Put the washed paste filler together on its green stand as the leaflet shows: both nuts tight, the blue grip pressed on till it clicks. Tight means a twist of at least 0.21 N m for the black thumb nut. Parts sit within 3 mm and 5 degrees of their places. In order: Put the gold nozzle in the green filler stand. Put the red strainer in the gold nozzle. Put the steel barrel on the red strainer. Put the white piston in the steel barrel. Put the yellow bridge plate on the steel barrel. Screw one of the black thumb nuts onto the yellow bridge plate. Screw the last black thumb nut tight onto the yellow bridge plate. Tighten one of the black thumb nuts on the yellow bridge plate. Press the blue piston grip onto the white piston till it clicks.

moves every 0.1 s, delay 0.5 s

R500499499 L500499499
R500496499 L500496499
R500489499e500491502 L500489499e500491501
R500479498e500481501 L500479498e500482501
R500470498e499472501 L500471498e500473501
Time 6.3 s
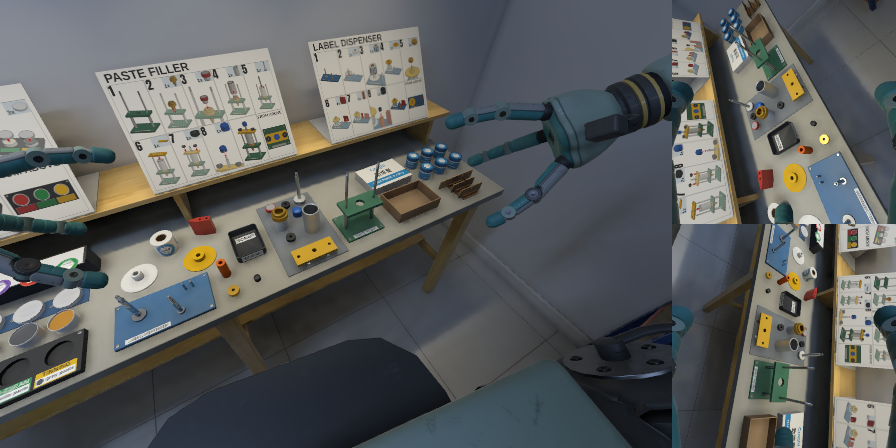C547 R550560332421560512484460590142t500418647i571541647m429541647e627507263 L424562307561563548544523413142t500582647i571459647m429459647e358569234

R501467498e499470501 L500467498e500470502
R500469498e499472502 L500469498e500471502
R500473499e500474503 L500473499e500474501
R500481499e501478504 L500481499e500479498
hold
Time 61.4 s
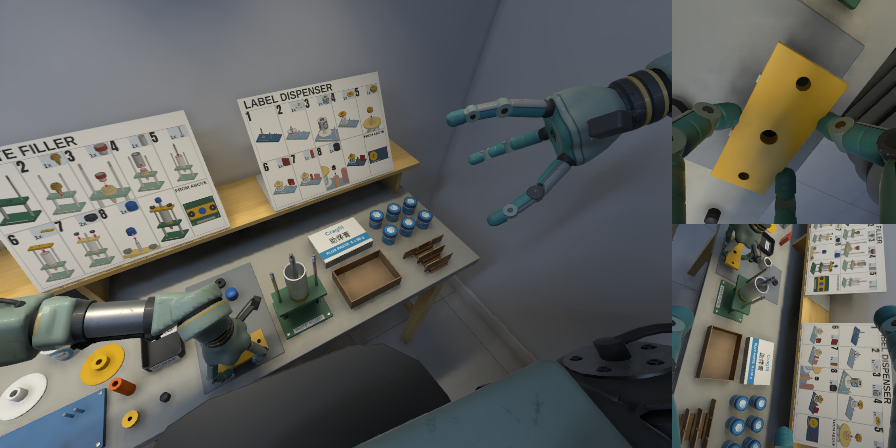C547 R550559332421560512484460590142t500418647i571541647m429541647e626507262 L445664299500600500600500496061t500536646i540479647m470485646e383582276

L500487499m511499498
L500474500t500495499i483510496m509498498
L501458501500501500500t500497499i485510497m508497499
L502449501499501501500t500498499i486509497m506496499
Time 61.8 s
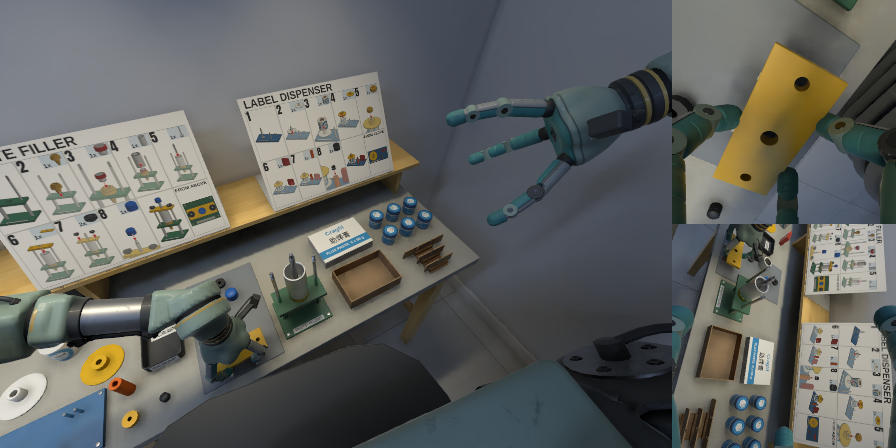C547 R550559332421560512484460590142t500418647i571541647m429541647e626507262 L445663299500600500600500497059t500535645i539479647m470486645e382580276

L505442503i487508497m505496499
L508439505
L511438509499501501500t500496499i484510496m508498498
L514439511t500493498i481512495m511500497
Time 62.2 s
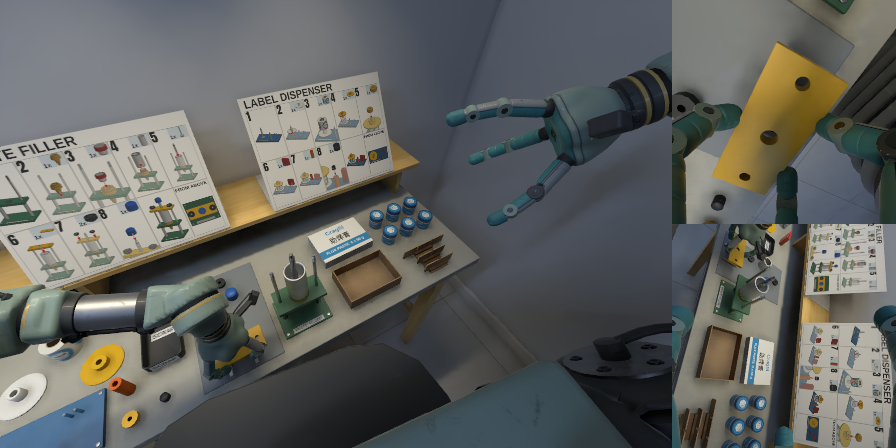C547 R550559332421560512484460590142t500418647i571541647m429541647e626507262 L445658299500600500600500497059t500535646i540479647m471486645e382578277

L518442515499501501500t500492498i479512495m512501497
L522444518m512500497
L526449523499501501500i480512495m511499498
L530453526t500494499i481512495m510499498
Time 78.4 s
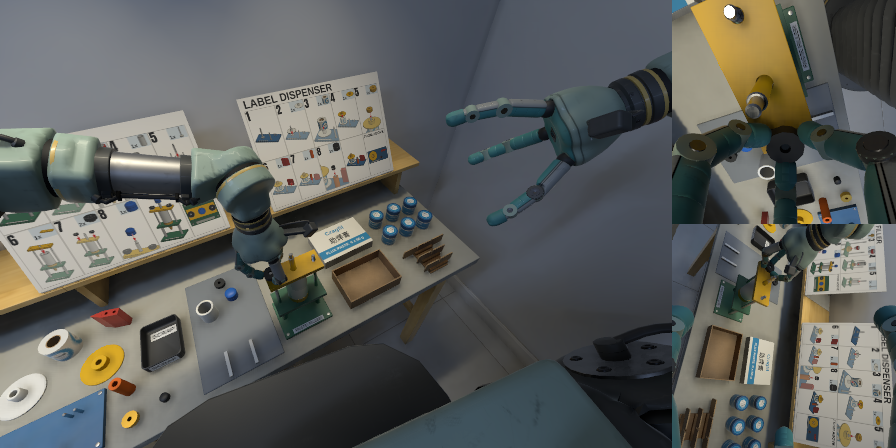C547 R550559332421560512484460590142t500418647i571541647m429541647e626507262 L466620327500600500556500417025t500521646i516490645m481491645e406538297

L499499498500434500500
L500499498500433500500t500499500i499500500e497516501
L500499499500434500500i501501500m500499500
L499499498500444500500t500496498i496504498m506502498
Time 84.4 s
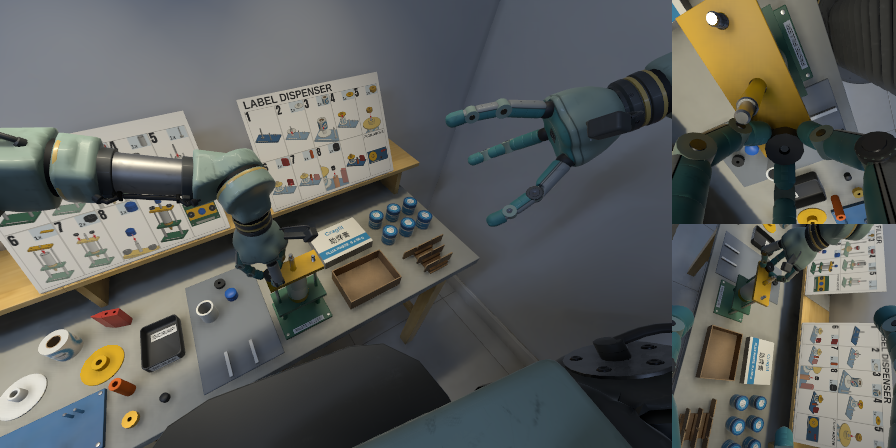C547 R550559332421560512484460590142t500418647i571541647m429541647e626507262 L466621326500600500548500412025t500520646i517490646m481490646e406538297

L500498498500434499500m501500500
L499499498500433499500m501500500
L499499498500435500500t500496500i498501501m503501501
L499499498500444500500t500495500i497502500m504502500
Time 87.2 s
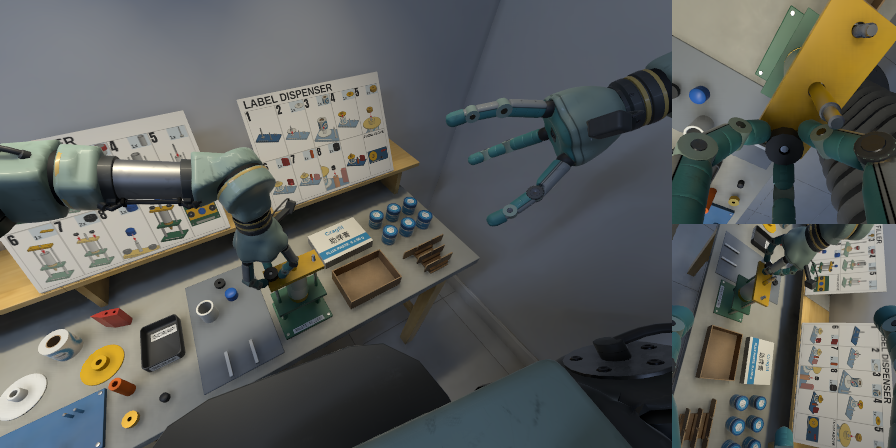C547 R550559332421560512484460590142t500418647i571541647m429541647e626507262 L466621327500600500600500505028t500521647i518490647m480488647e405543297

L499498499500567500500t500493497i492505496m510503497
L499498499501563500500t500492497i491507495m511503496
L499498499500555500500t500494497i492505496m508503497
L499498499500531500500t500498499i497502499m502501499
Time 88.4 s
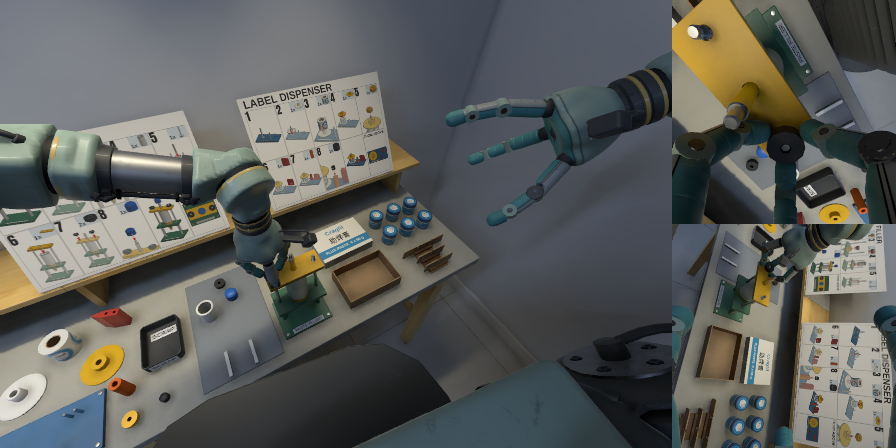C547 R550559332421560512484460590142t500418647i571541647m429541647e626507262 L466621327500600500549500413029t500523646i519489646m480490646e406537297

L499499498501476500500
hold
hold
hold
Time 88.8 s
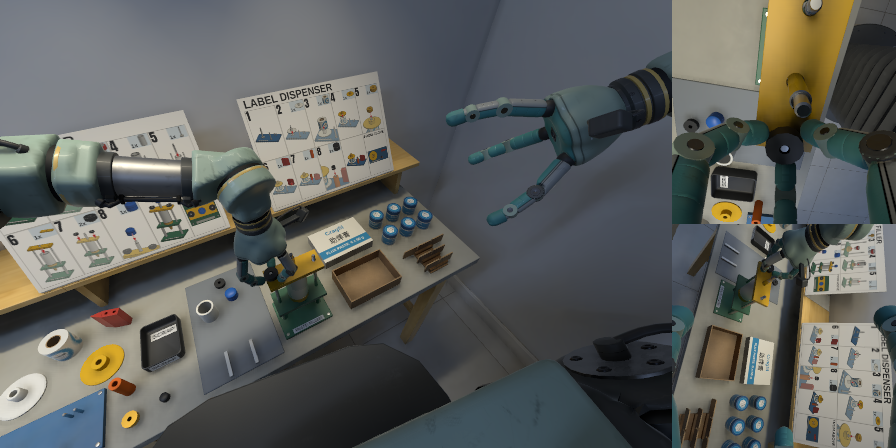C547 R550559332421560512484460590142t500418647i571541647m429541647e626507262 L466621327500600500596500472030t500523646i519489646m479490646e405541297

L500499499500490500500t500497500i497502500m503501500
L500499499499485500500t500496500m504501500
L500499499500504500500m500499500
L500498499500533500500t500499500i498501499m502502499
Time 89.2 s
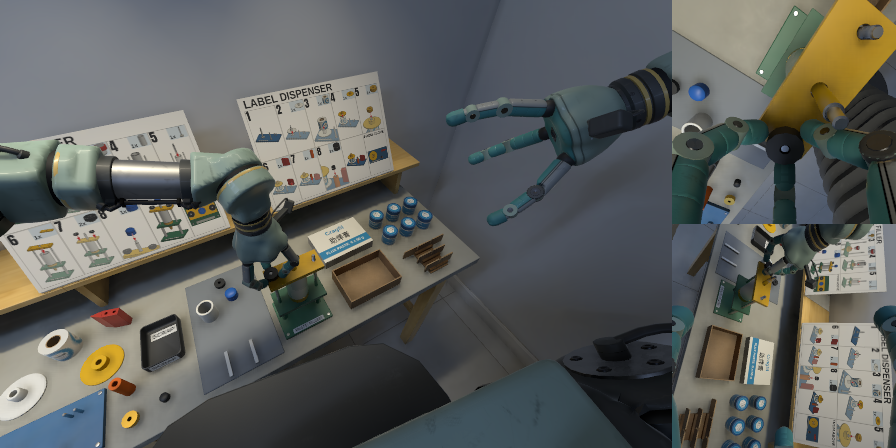C547 R550559332421560512484460590142t500418647i571541647m429541647e626507262 L466621327500600500600500502030t500523646i519489646m480489646e404543297

L499499499500556500500t500496498i492504496m508506496
L499499498500565500500t500494497i491506495m511506495
L499499498500567499500m511505495
L499498498500567499500t500492497i491506496m512505495
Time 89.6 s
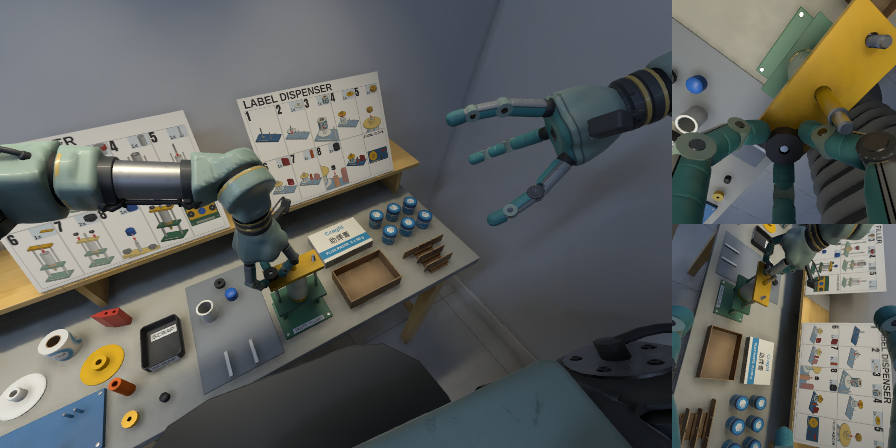C547 R550559332421560512484460590142t500418647i571541647m429541647e626507262 L466621327500600500599500513027t500521646i518490647m481488647e404544297

L499498499500563500500t500492496i489506494m513506494
L499498499501555500500t500493497i491505496m510505496
L499498499501531500500t500498499i497502499m503502499
L499498499500503500500t500501500i501499500m499499500
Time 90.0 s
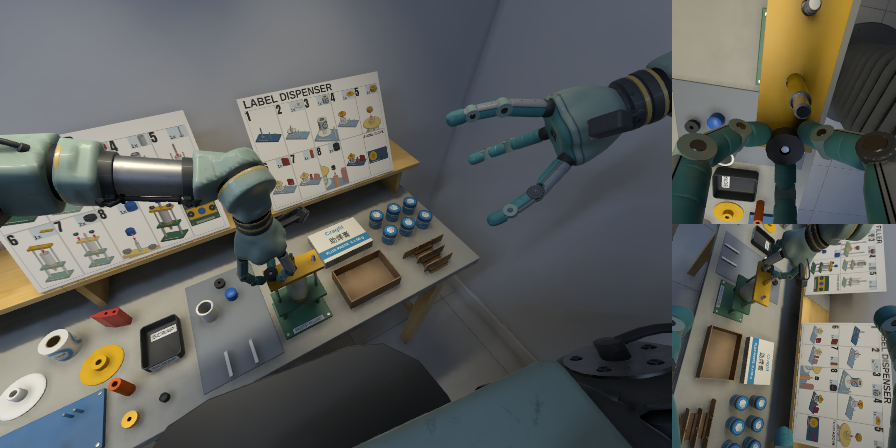C547 R550559332421560512484460590142t500418647i571541647m429541647e626507262 L466621327500600500588500452025t500521646i517490646m481490646e406541297

L499498499500471500500t500502500i501499500m498499500
L499498499500450500500t500501500e497512501
L499499498500438500500
L500499498500434500500
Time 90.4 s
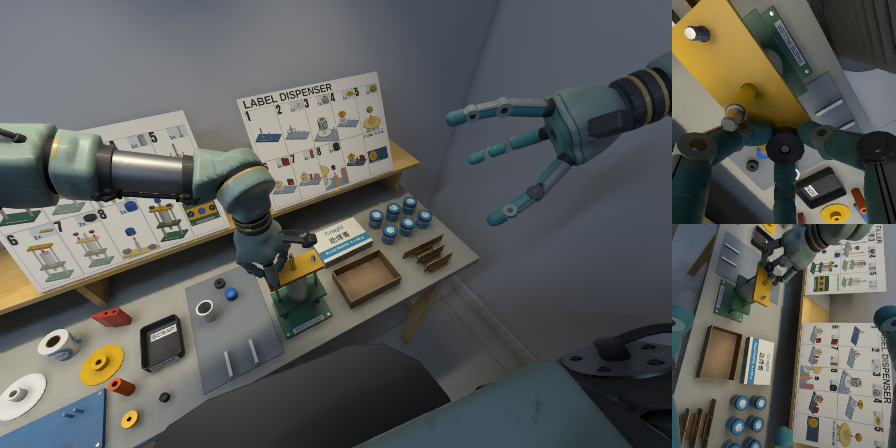C547 R550559332421560512484460590142t500418647i571541647m429541647e626507262 L466621327500600500535500406025t500521646i517490646m482490646e407537297

L500499498500433500500
L500499499500434500500t500497501i498501501m503501501
L499499498500444500500t500496501
L499499498500461500500t500498500i499500500m500499500
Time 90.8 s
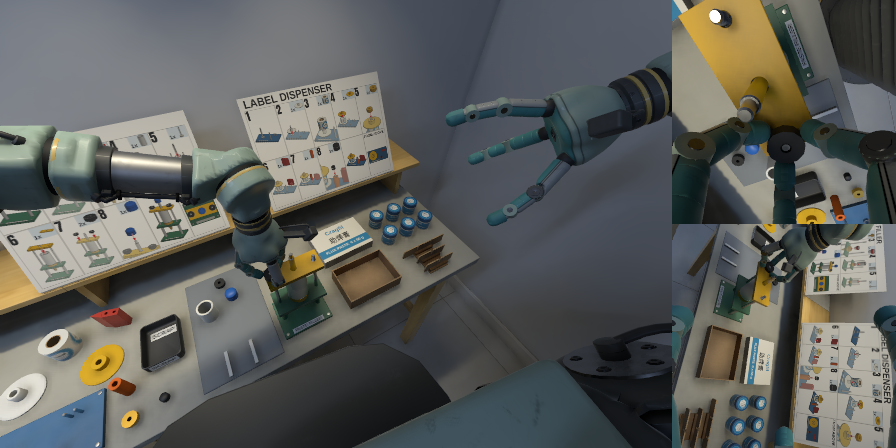C547 R550559332421560512484460590142t500418647i571541647m429541647e626507262 L466621327500600500563500423029t500523646i519490646m480489646e406538297

L499499498500497500500t500497498i496502497m505503497
L500499499500532500500t500494496i491505495m508506495
L500499499501556500500
L500498499501565500500t500493497i491506496m509504496
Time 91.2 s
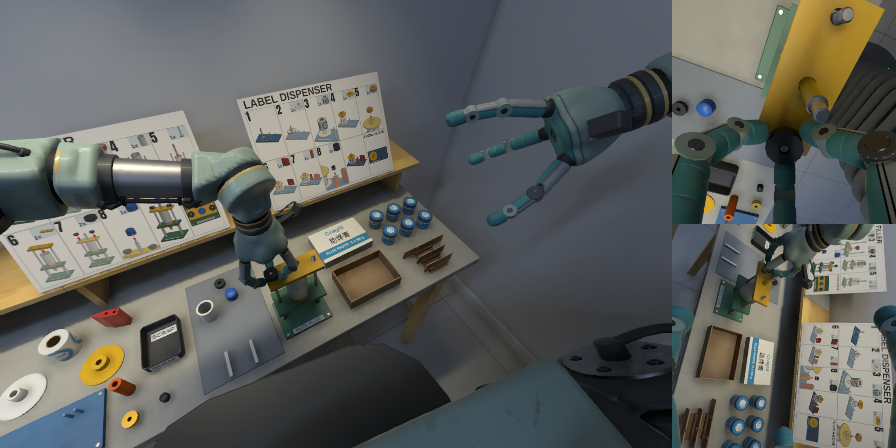C547 R550559332421560512484460590142t500418647i571541647m429541647e626507262 L466621327500600500600500490028t500522647i518490647m480489647e405543297

L499498498501567499500m510504496
L499498498500567500500t500492497i491507496m512504496
L499498498500563500500t500491497i489508495m513505495
L499498499500555500500t500492497i491506496m510504496
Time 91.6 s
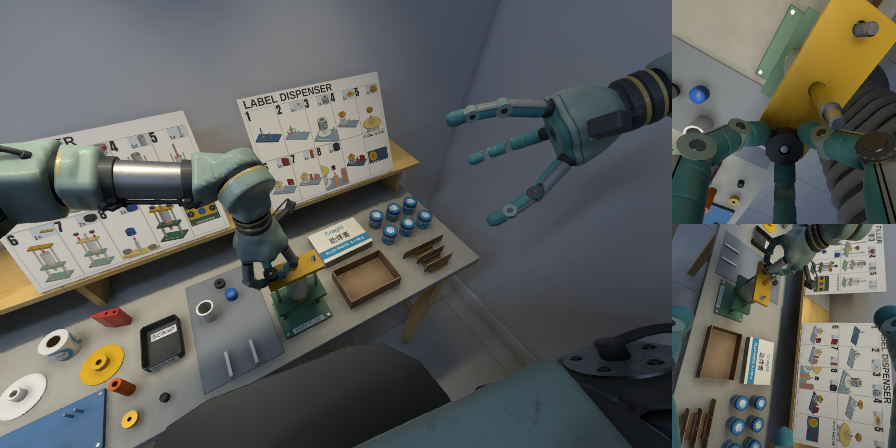C547 R550559332421560512484460590142t500418647i571541647m429541647e626507262 L466621327500600500599500489025t500520646i517490646m481490646e405544297

L499498499500531500500t500497499i497502499m503502499
L499498499500502500500t500501500i500499500m499500500
L499498499500471500500t500502500i501499500m498499500
L499499499500450500500
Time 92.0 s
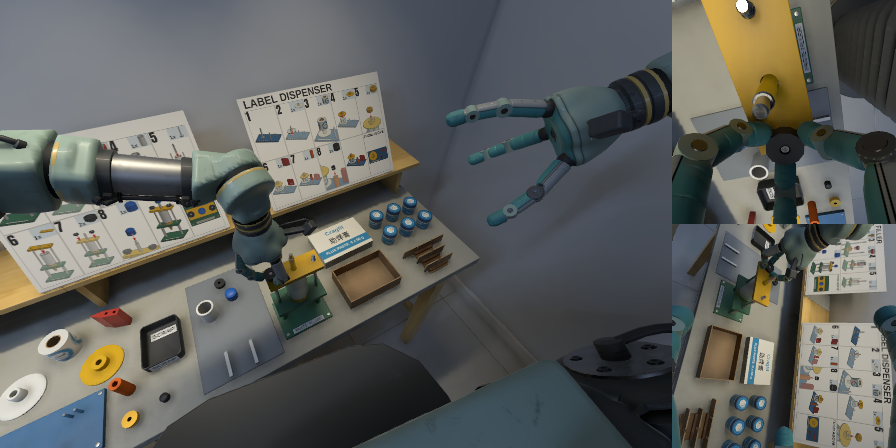C547 R550559332421560512484460590142t500418647i571541647m429541647e626507262 L466621327500600500562500422024t500521646i517490646m482490646e406539297

L499499498500438500500i500499499
L500499498500434500500t500499499
L500499498500433500500e497515501
L500499498500435500500t500496501i498502501m503501501
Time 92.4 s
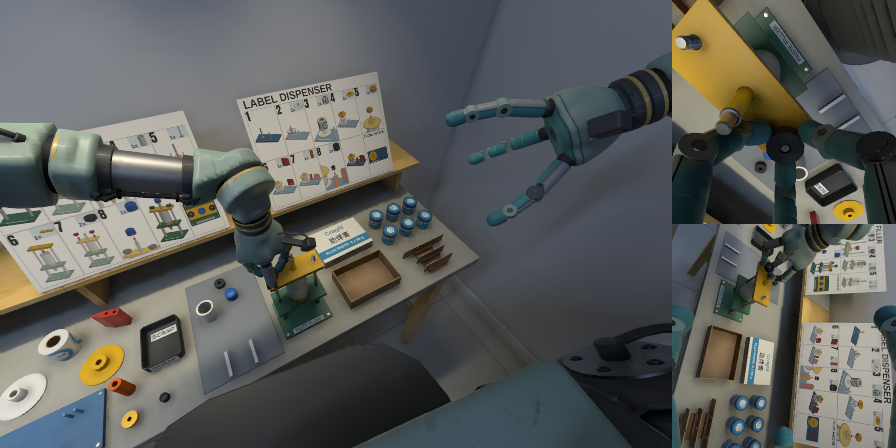C547 R550559332421560512484460590142t500418647i571541647m429541647e626507262 L466621327500600500536500407027t500522646i518490647m481490646e407537297

L499499499500444500500t500497501i501500501m500499501
L499499499500461500500t500497501
L499499499500496500500t500498498i495502497m505503497
L499499498500531500500t500494496i490505495m511507494
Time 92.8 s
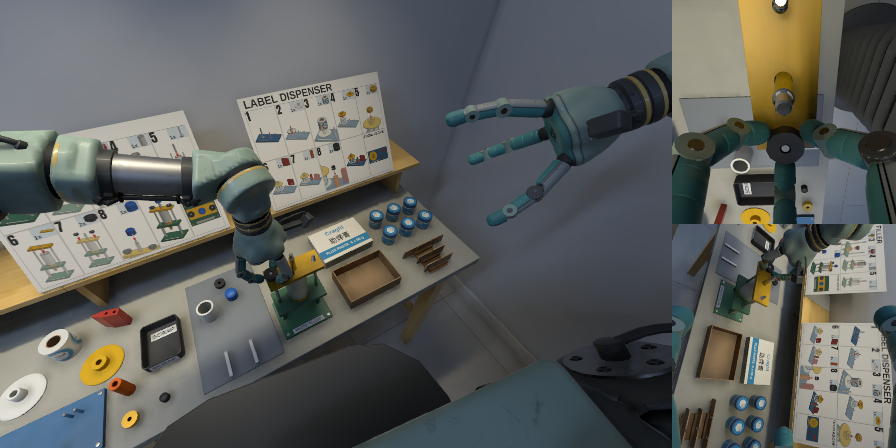C547 R550559332421560512484460590142t500418647i571541647m429541647e626507262 L466621327500600500588500453029t500523646i518489646m480489646e406540297

L499499498501556500500t500490495i486508493m514509493
L499498498501565500500i488508495m514507494
L499498499501567500500i489507495
L499498498500567500500i490507495m513505495
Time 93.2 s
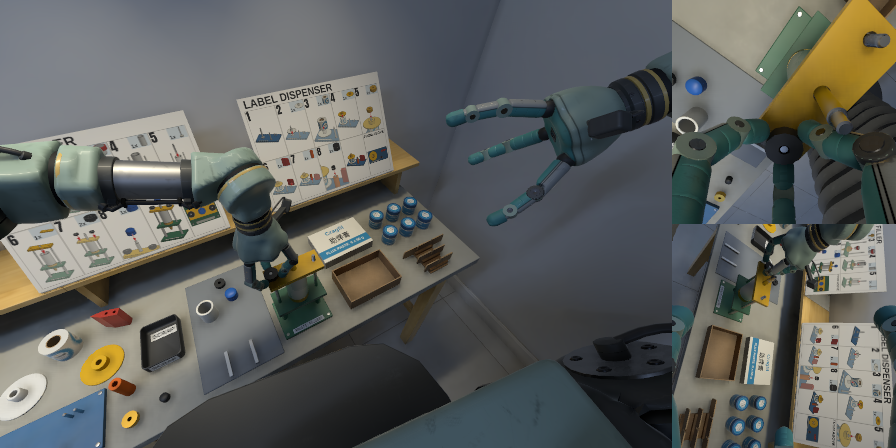C547 R550559332421560512484460590142t500418647i571541647m429541647e626507262 L466621327500600500599500512028t500521647i519489647m480488647e404544297

L499498499500564500500i490508494
L499498499500556500500t500492497i492506496m510503496
L499498499500531500500t500497499i497502499m503501499
L499498499500502500500t500501500i500499500m499500500
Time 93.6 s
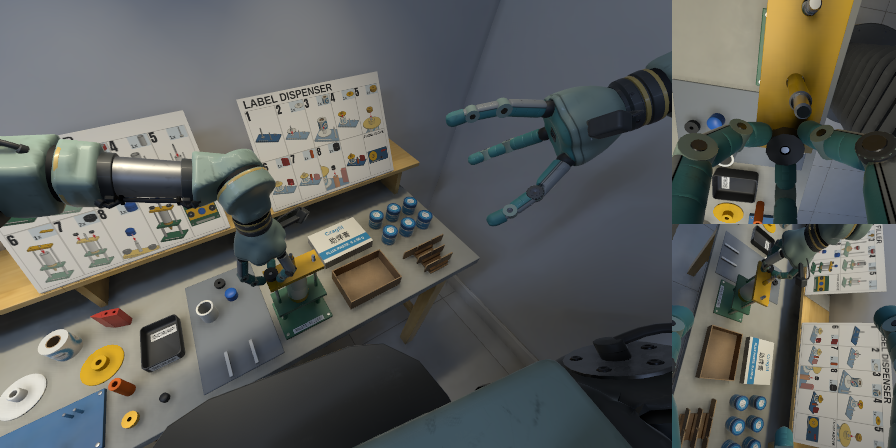C547 R550559332421560512484460590142t500418647i571541647m429541647e626507262 L466621327500600500588500453025t500521646i516490646m481491646e405541297

L499498499500471500500t500502500i501498500m498499500
L499498499500450500500
L499499498500438500500e497513501
L500499498500434500500
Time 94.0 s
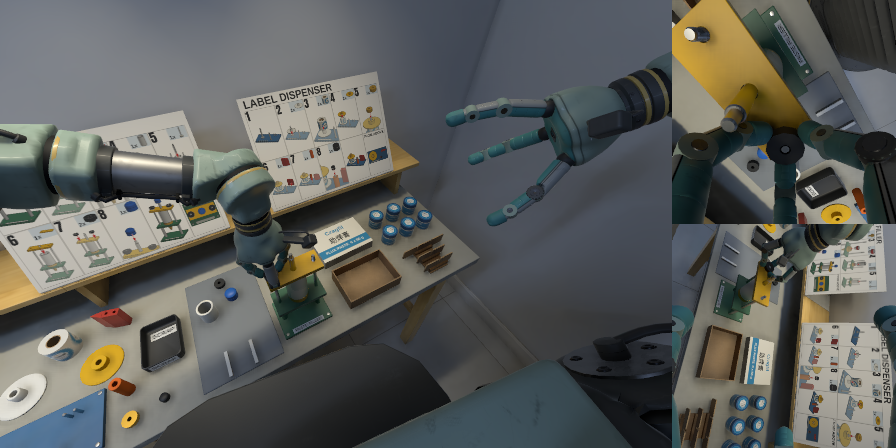C547 R550559332421560512484460590142t500418647i571541647m429541647e626507262 L466621327500600500534500406025t500521646i517491646m481490646e407537297

L500499498500433500500
L500499498500436500500i501500500
L499499499500455500500
L499499498500476500500
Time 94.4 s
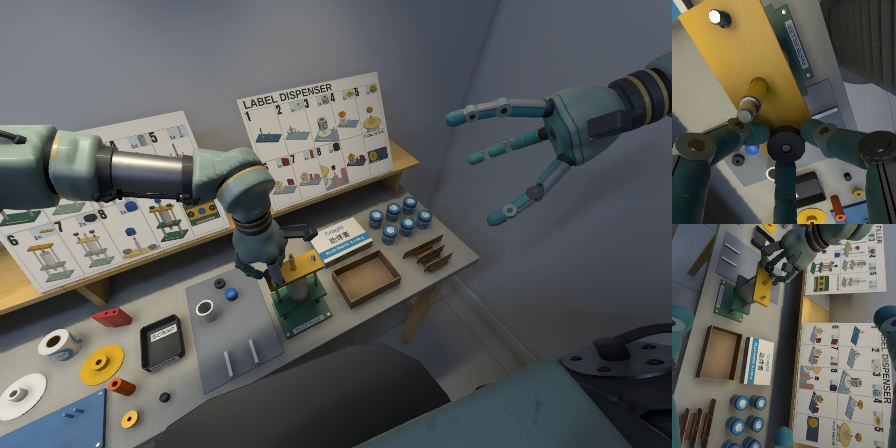C547 R550559332421560512484460590142t500418647i571541647m429541647e626507262 L466621327500600500563500423029t500523647i518489646m479490646e406538297

hold
hold
Li501500500
L500499499500499500500t500496500i497502500m504501500
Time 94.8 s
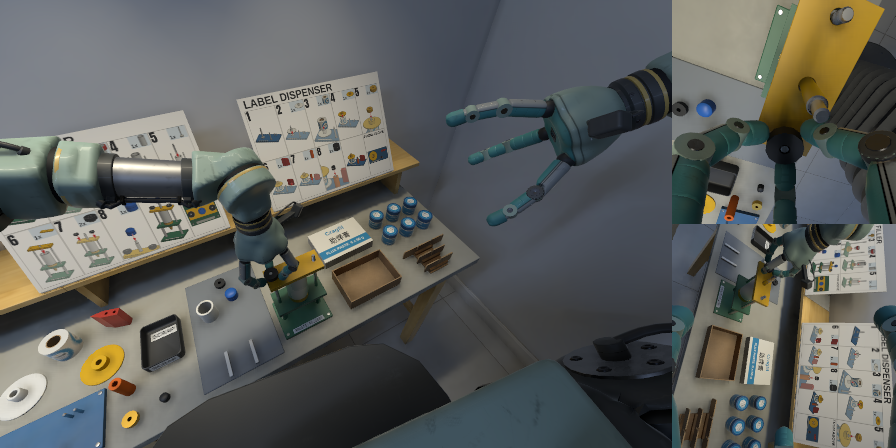C547 R550559332421560512484460590142t500418647i571541647m429541647e626507262 L466621327500600500599500489030t500523647i519489646m479489646e405542297

L500499499500490500500t500495500
L500499499500485500500m504501500
L499499498501504500500t500498499i497502499m503502499
L499499498501533500500t500495497i492504496m508506496
L499499498501556500500t500491495i487507493m513509493
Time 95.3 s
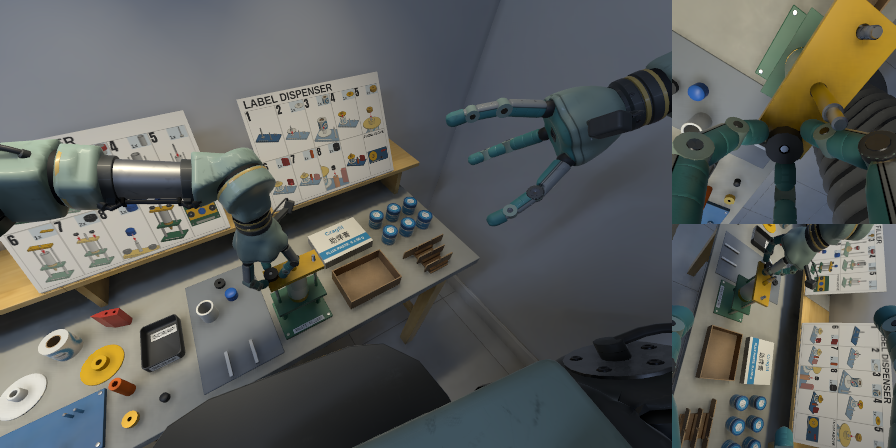C547 R550559332421560512484460590142t500418647i571541647m429541647e626507262 L466621327500600500600500502030t500523646i519489646m479489646e405543297

L499499499500565500500t500490495
L499498499500567500500t500494497i492504496m509504496
L499498499500567500500t500493497i491505496m510504495
L499498499500563500500t500492496i490506495m511505494
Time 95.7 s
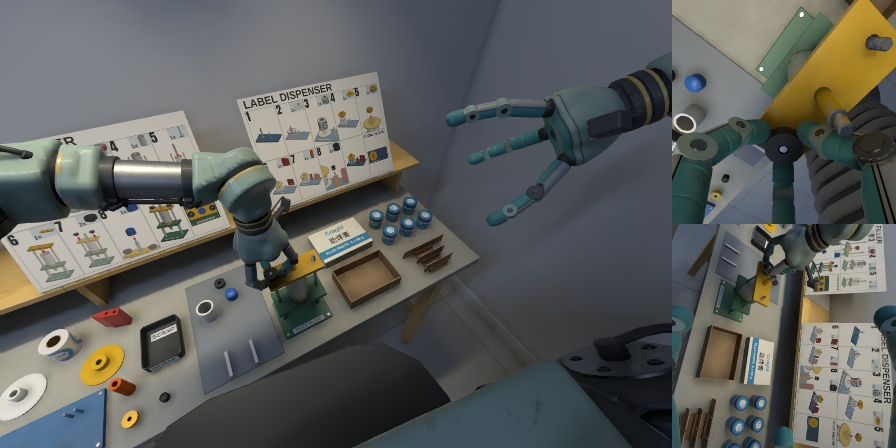C547 R550559332421560512484460590142t500418647i571541647m429541647e626507262 L466621327500600500599500511026t500520647i518490647m481488647e405544297

L499498499500555500500t500493497i492505496m509504496
L499498499500531500500t500498499i497501499m503501499
L499498499500503500500t500501500i500499500m499500500
L499498499500471500500t500502500i502498500m498499500
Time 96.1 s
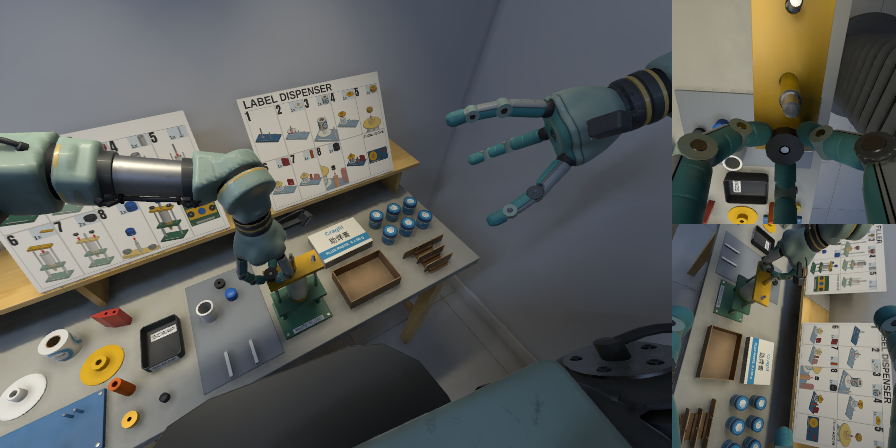C547 R550559332421560512484460590142t500418647i571541647m429541647e626507262 L466621327500600500583500444024t500520646i517490646m481491646e406540297

L499498498500449500500i501499500e495512500
L499499498500437500500
L500499498500434500500
L500499499500433500500
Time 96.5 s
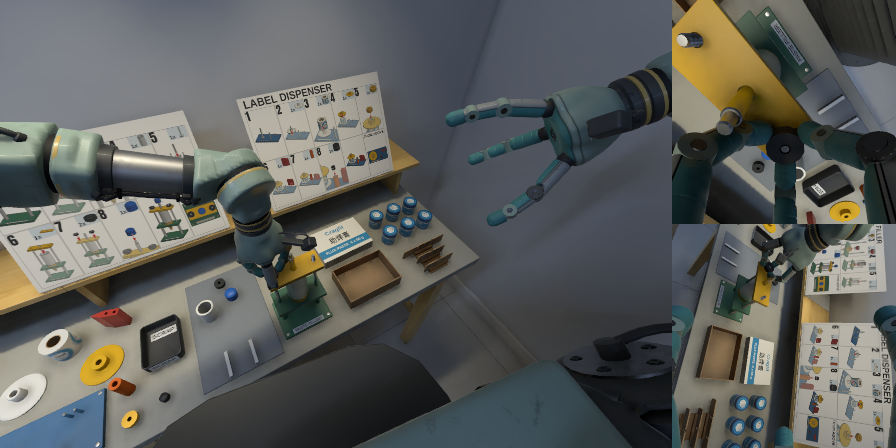C547 R550559332421560512484460590142t500418647i571541647m429541647e626507262 L466621327500600500531500405025t500521646i517491646m481491646e407536297

L500499499500435500500t500497501i498501501m503500501
L499499498500444500500t500496501i497501501m499498501
L499499498501461500500
L499499498501497500500t500498498i496502498m504503498
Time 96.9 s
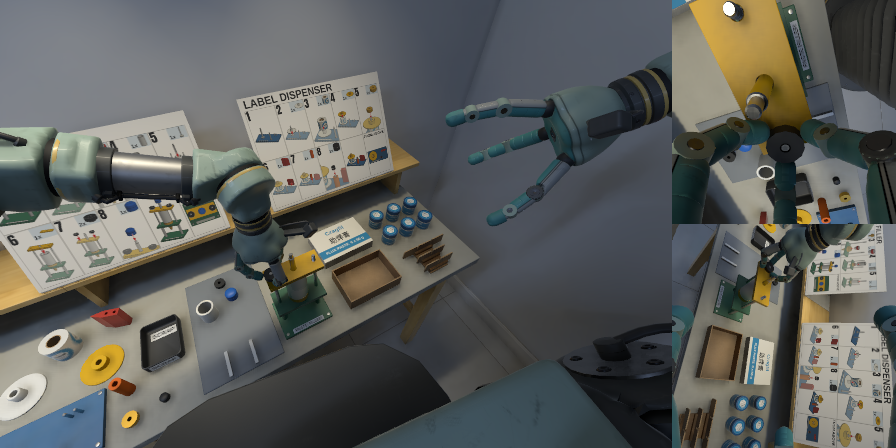C547 R550559332421560512484460590142t500418647i571541647m429541647e626507262 L466621327500600500571500430029t500523646i519489646m480490646e406539297

L499499498500532500500t500494496i491505495m510506496
L499499498500556500500t500495497i493503496m508505497
L500498498500565500500t500494498i493505496m508503497
L500498498500567500500t500493497i492506495m509503496
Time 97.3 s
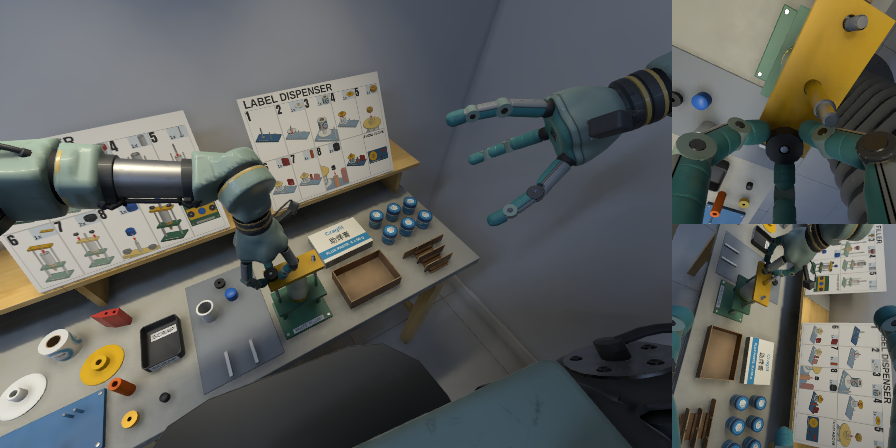C547 R550559332421560512484460590142t500418647i571541647m429541647e626507262 L466621327500600500600500498028t500521647i518490647m480488647e405543297

L499498498500567500500t500492497i491507495m511503496
L499498499500564500500t500491496i489507494m512504495
L499498499501555500500t500493497i491506495m509504496
L499498499501531500500t500498499i497502499m503501499
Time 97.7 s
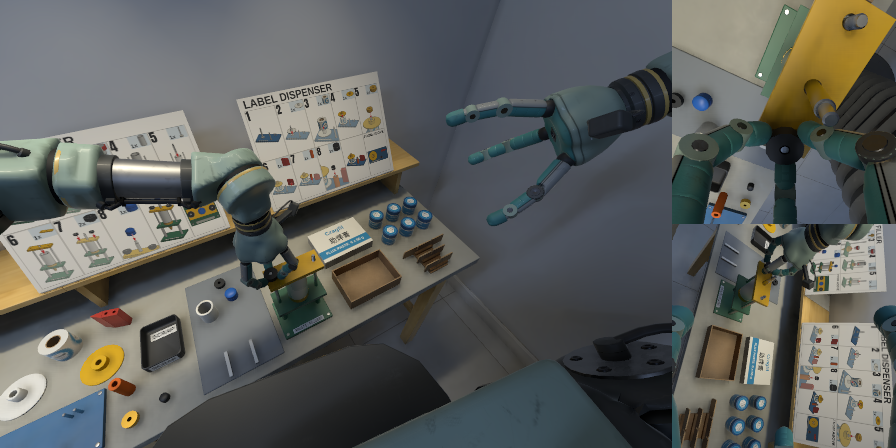C547 R550559332421560512484460590142t500418647i571541647m429541647e626507262 L466621327500600500598500480025t500521646i517490646m481490646e405542297

L499498499500502500500t500501500i501499500m499500500
L499498499500471500500t500502500i502499500m498499500
L499498499500450499500m498499500
L499499499500438500500
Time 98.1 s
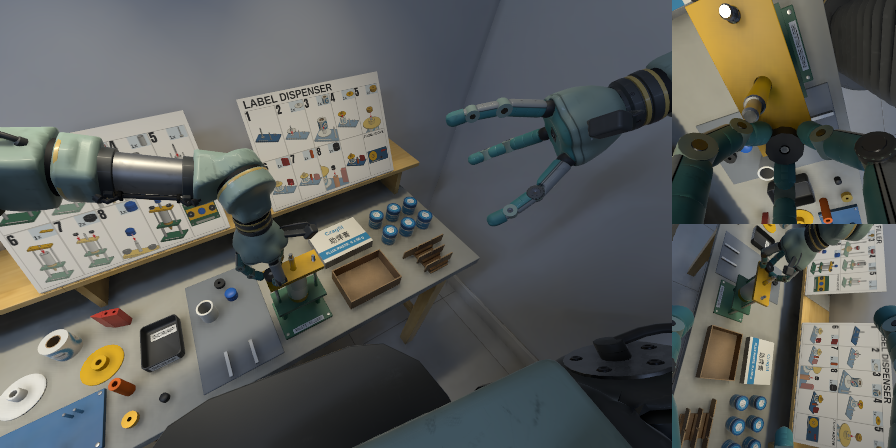C547 R550559331421560512484460590142t500418647i571541647m429541647e626507261 L466621326500600500555500416024t500520646i517491646m482490646e406538297

L499499498500434500500
L500499498500433500500m501500500
L500499498500434500500t500501500i497501500m503501500e495516500
L500499498500444500500m504501500
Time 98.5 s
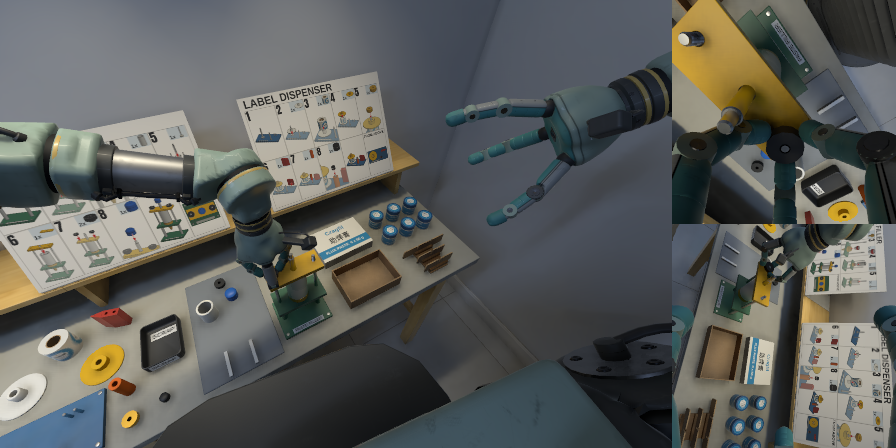C547 R550559332421560512484460590142t500418647i571541647m429541647e626507262 L466621327500600500541500409028t500522646i519490646m480489646e407537297

L499499498500461500500m501500500
L499499499500497500500t500496499i496502498m504503498
L500499498500532500500t500492497i491504495m509506495
L500499499501556500500t500489496i487507493m513508493
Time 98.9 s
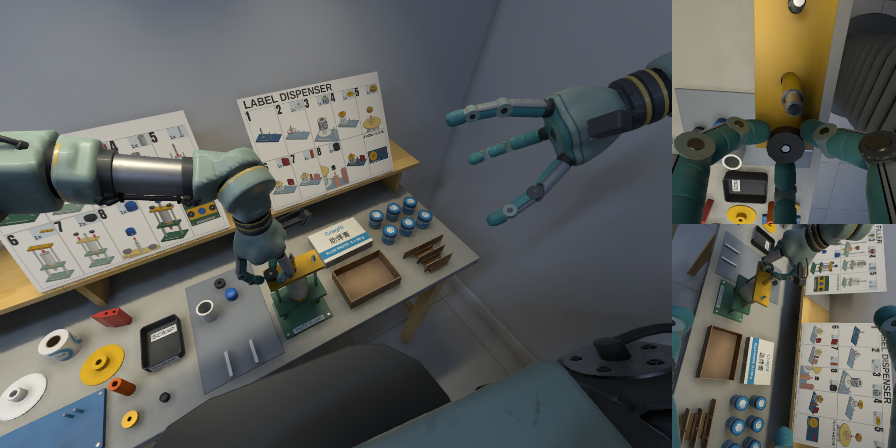C547 R550559332421560512484460590142t500418647i571541647m429541647e626507262 L466621327500600500593500462030t500523646i519490646m479489646e406540297

L500498498501565500500
L500498498500567500500t500492497
L500498498500567500500m513506494
L499498499500563500500
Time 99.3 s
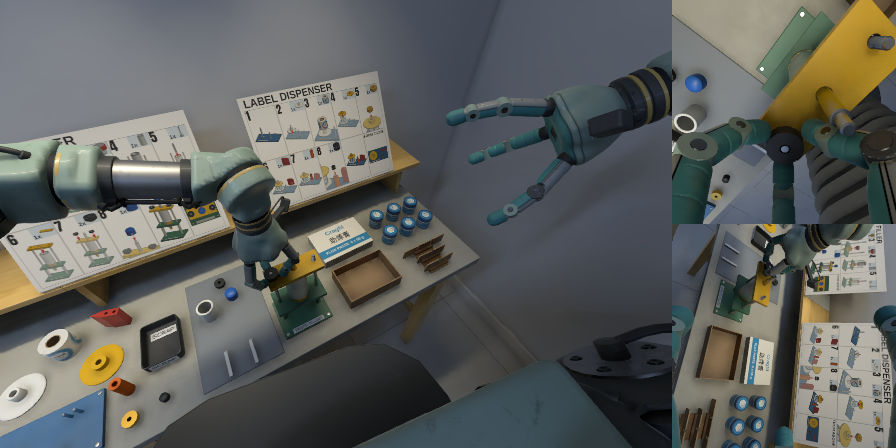C547 R550558332421560512484460590142t500418647i571541647m429541647e626507262 L466621327500600500599500511028t500524646i518490646m481489646e405544297

L499498498500555500500t500494498i492505496m510504496
L499498498500531500500t500498499i497502499m503502499
L499498499500503500500t500501500i500499500m499500500
L499498499500471500500i500499500m499500500
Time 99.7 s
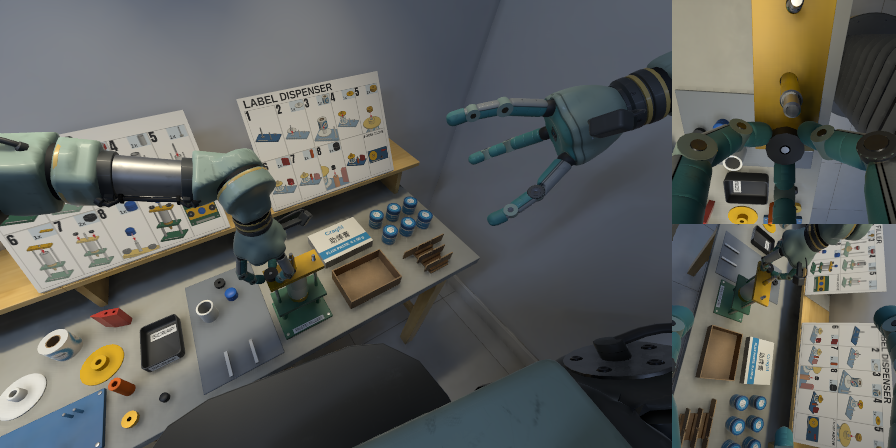C547 R550558332421560512484460590142t500418647i571541647m429541647e626507261 L466621327500600500583500444025t500521645i517490645m482490645e406540297

L499498499500450500500
L499499498500438500500
L499499498500434500500
L500499498500433500500
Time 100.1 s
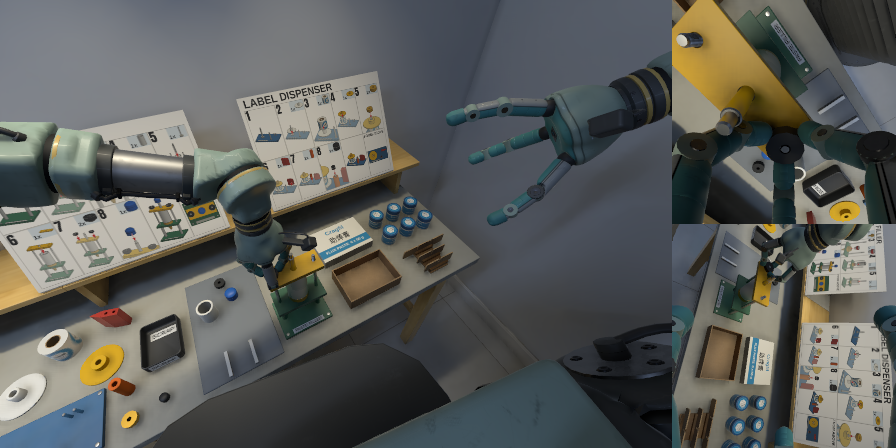C547 R550558332421560512484460590142t500418647i571541647m429541647e626507262 L466621326500600500532500405025t500521646i517490646m482489646e407536297

L500499499500436500500i499501499
L499499499501454500500
Lt500499500
hold
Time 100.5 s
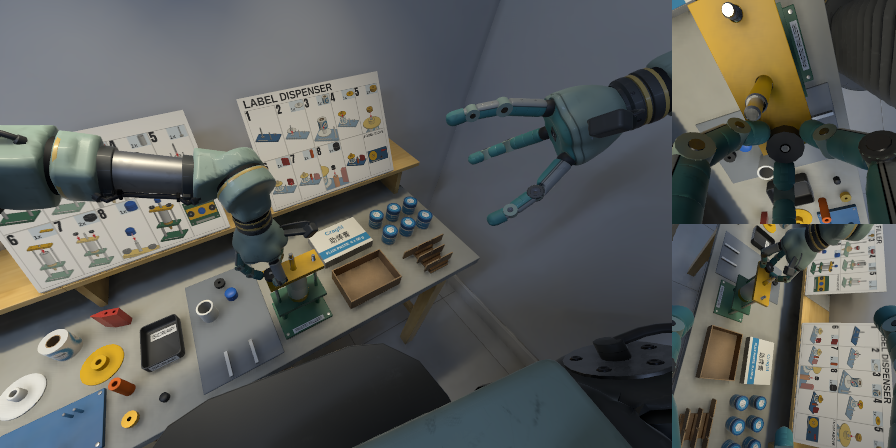C547 R550558332421560512484460590142t500418647i571541647m429541647e626507262 L466621327500600500570500429028t500523646i518489646m480489646e406538297

L500499498
Lm501501499
L500499498500498500500t500502500i502498501m503502500
L499499498500489500500t500501500i501499500m500500501e500507501
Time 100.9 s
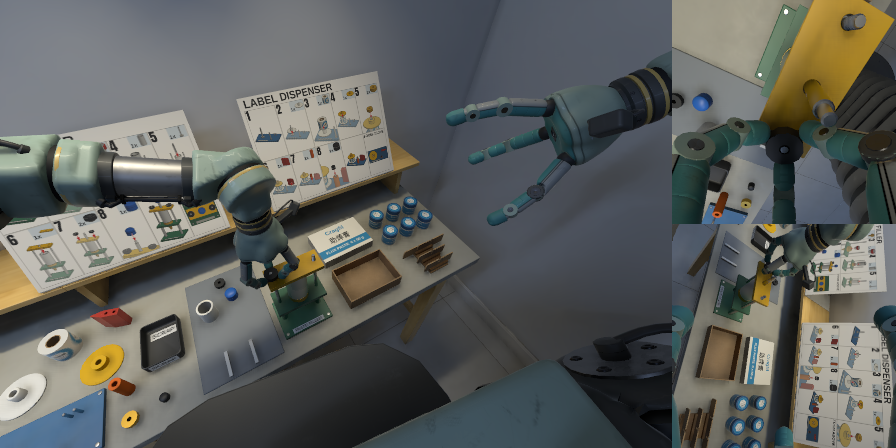C547 R550558332421560512484460590142t500418647i571541647m429541647e626507262 L466621327500600500600500495028t500522646i518490646m480489646e405542297

L500499498500485499500t500496499i496502499m505503499
L500499499500505499500t500492498i490506496m509505496
L499499499500533500500t500490496i487507494m512508493
L499498499500556500500t500495498i492504497m507505496
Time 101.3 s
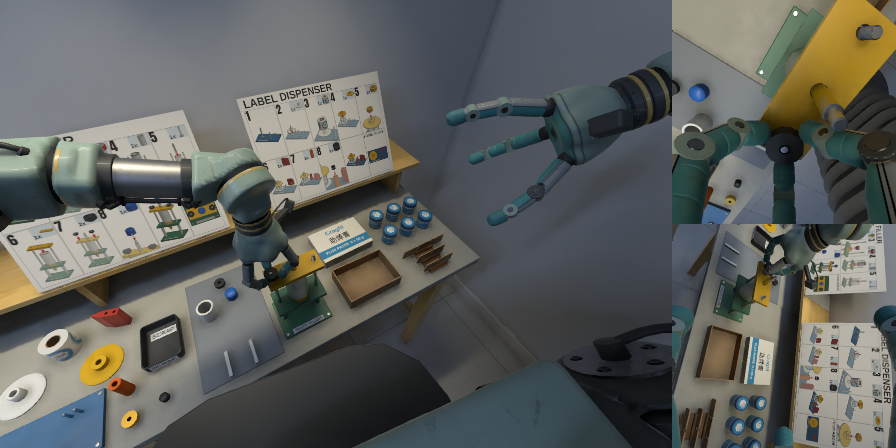C547 R550558332421560512484460590142t500418647i571541647m429541647e626507262 L466621327500600500600500501028t500522646i518490645m480489646e405542297

L500498499500565500500i494505497m508503496
L500498498500567500500t500495498m509503496
L499498498501567500500t500493497i493506496m511504495
L499498498501563500500t500492497i491507496m512505495
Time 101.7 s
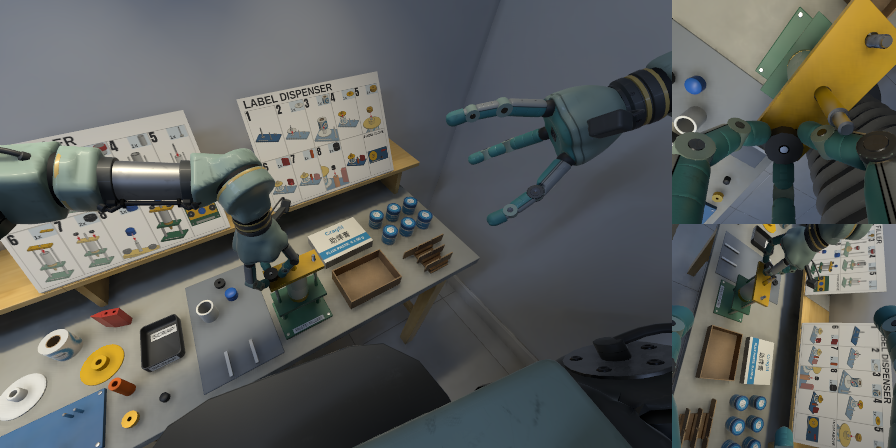C547 R550559332421560512484460590142t500418647i571541647m429541647e626507262 L466621327501600500600499505025t500520646i517490645m482489646e404544297

L499498499500555500500t500494497i493505496m509504496
L499498499500531500500t500498499i497502499m503501499
L499498499500502500500t500501500i500499500m499499500
L499498499500471500500i501499500m499499500
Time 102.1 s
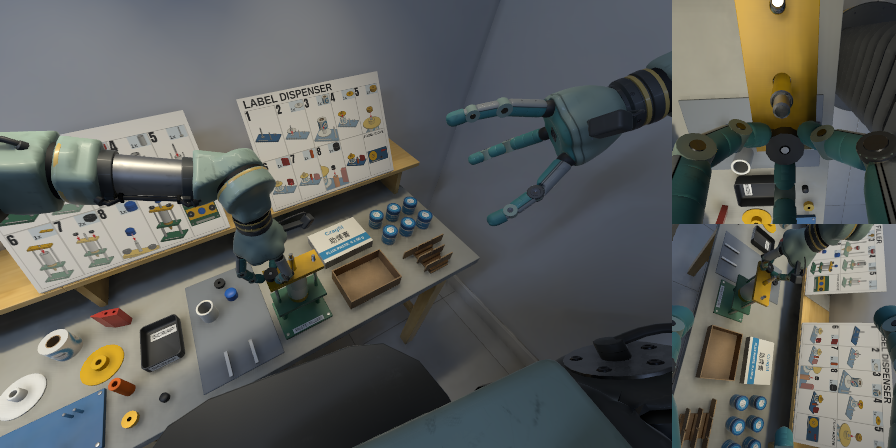C547 R550559332421560512484460590142t500418647i571541647m429541647e626507262 L466621327500600500577500436025t500521645i516490645m481490646e406540297

L499499499500450500500
L499499499500438500500
L499499498500434500500m500501500
L500499498500433500500
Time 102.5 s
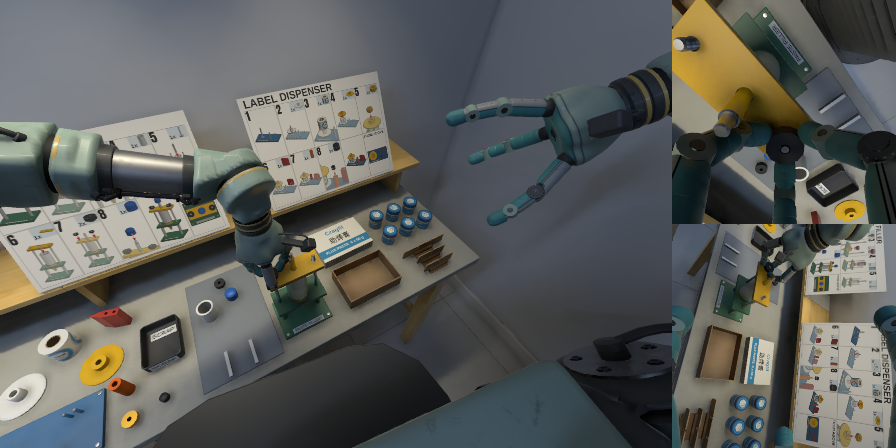C547 R550559332421560512484460590142t500418647i571541647m429541647e626507262 L466621327500600500531500405026t500521646i517490645m481490646e407537297

L500499498500435500500t500502501i499501501m499499501
L500499499500444500500t500499500i498501500m503501500
L499499499500461500500t500495498i493504497m508504497
L499499498500496500500t500490496i488507494m513508494
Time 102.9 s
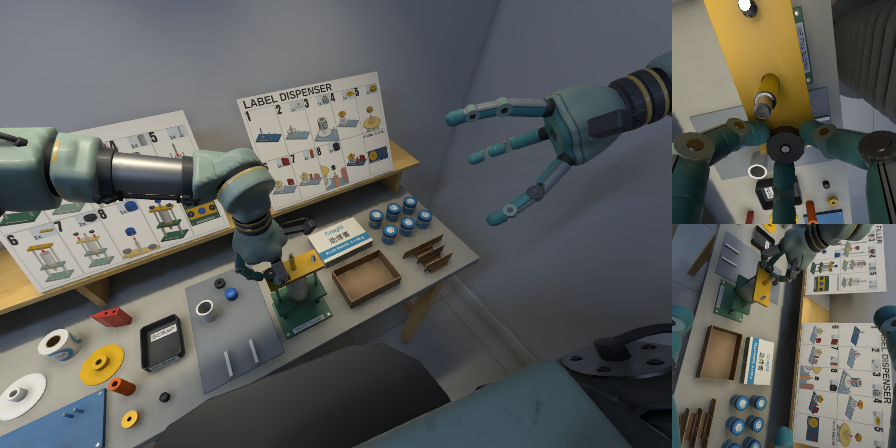C547 R550559332421560512484460590142t500418647i571541647m429541647e626507262 L466621327500600500577500437028t500522646i518489646m480489646e406538297

L500499498501532500500
L500498498501556500500t500491497i488506495m512508494
L500498498500565500500
L500498498500567500500m513507494
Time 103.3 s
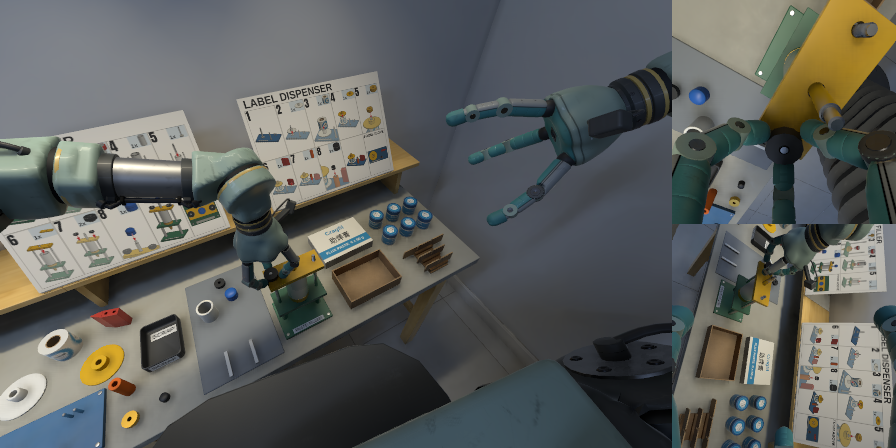C547 R550559332421560512484460590142t500418647i571541647m429541647e626507262 L466621327500600500600500504029t500523646i518490646m480488647e405542297

L499498498500567500500i489507494
L499498498500564500500
L499498498500555500500t500494498i492505496m509506496
L499498499500531500500t500498499i497501499m503502499
